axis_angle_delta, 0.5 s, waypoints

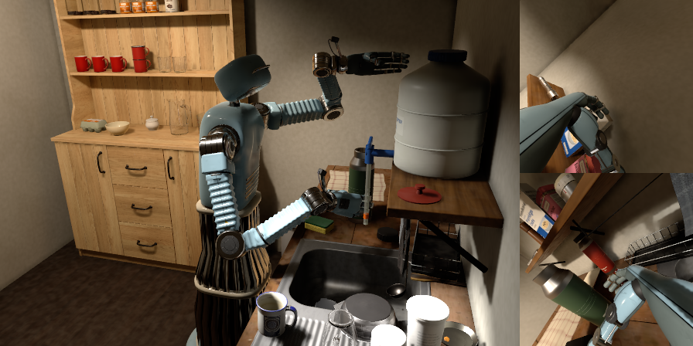R 456 6 158, -39 89 -22, 91 33 -26, 108, tips 16 23 126, 25 155 127, 7 155 127, -11 156 122, -28 156 103. L 573 172 606, 82 -58 -3, -58 -82 -1, 108, tips 16 -23 126, 25 -155 127, 6 -155 127, -11 -156 122, -28 -156 103. Camera 616 -1446 795, -30 89 -35, 95 30 -3

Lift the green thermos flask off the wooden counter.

right position: 5.0 8.7 -4.0; rotation: 0.90 -0.43 0.07 20.3; middle: 0.0 0.0 0.0; ring: 0.0 0.0 0.0
left position: 0.0 0.1 0.0; rotation: -0.19 -0.88 -0.44 0.1
